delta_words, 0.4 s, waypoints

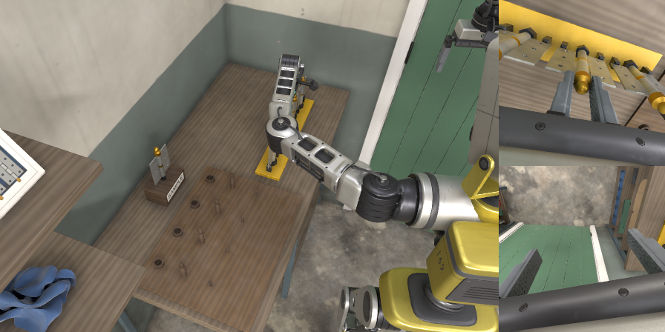R 553 605 852, 0 100 0, -99 0 11, 110. L 128 929 1033, 0 100 0, -30 0 -95, 21. Base. Camera 1082, 0 76 65, 100 0 0

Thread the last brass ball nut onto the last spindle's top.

R right 0 L down 3 away 1 cw 55 close 21 B500500500
